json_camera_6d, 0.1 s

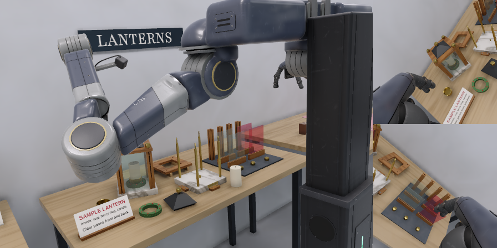R 429 -162 1291, 8 97 23, -64 -13 76, 96, tips 15 -12 123, 24 105 124, 6 106 125, -10 40 66, -22 39 59. L -248 -2 884, 8 97 23, 15 22 -96, 96, tips 15 12 123, 23 -106 124, 6 -106 125, -10 -40 66, -22 -39 60. Base. Camera 591, -8 -97 -23
{"right": {"position": [0.429, -0.162, 1.291], "rotation": [-0.763, 0.208, -0.613, -0.642, -0.126, 0.756], "gripper": 0.096, "thumb": [0.015, -0.012, 0.123], "index": [0.024, 0.105, 0.124], "middle": [0.006, 0.106, 0.125], "ring": [-0.010, 0.040, 0.066], "little": [-0.022, 0.039, 0.059]}, "left": {"position": [-0.248, -0.002, 0.884], "rotation": [0.986, -0.113, 0.127, 0.149, 0.221, -0.964], "gripper": 0.096, "thumb": [0.015, 0.012, 0.123], "index": [0.023, -0.106, 0.124], "middle": [0.006, -0.106, 0.125], "ring": [-0.010, -0.040, 0.066], "little": [-0.022, -0.039, 0.060]}, "base": [0.000, 0.000, 0.000]}

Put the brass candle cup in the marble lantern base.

{"right": {"position": [0.430, -0.162, 1.290], "rotation": [-0.763, 0.208, -0.613, -0.642, -0.127, 0.756], "gripper": 0.096, "thumb": [0.015, -0.012, 0.123], "index": [0.023, 0.106, 0.124], "middle": [0.006, 0.106, 0.125], "ring": [-0.010, 0.040, 0.066], "little": [-0.021, 0.039, 0.059]}, "left": {"position": [-0.248, -0.003, 0.884], "rotation": [0.986, -0.112, 0.127, 0.149, 0.221, -0.964], "gripper": 0.096, "thumb": [0.015, 0.012, 0.123], "index": [0.023, -0.106, 0.124], "middle": [0.006, -0.106, 0.125], "ring": [-0.010, -0.040, 0.066], "little": [-0.021, -0.039, 0.059]}, "base": [0.039, -0.043, -0.060]}
